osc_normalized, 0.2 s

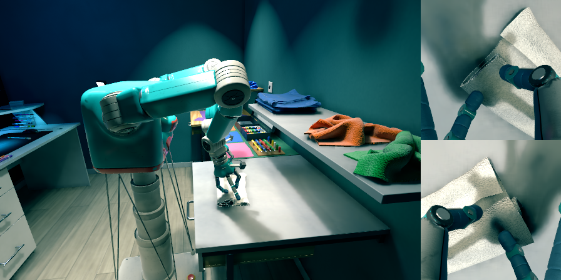R 376 -136 820, 30 0 -95, -94 -19 -30, 28, tips 0 -21 123, 94 0 111, 0 20 123, -96 0 108. L 378 81 819, 30 0 -95, 94 -19 29, 28, tips 0 21 123, 93 0 111, 0 -21 123, -96 0 109. Base. Camera 267 -899 1298, 4 94 -33, 100 -5 -3

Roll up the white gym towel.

[0.000, 0.000, 0.000, 0.000, 0.000, 0.000, 0.56, 0.000, 0.000, 0.000, 0.009, 0.000, -0.007, 0.000, 0.000, 0.000, 0.000, 0.000, 0.000, 0.000, 0.000, 0.000, 0.000, 0.000, 0.000, 0.56, 0.000, 0.000, 0.000, 0.000, 0.000, 0.000, 0.000, 0.000, 0.000, 0.000, 0.000, 0.000, 0.000, 0.000, 0.000]
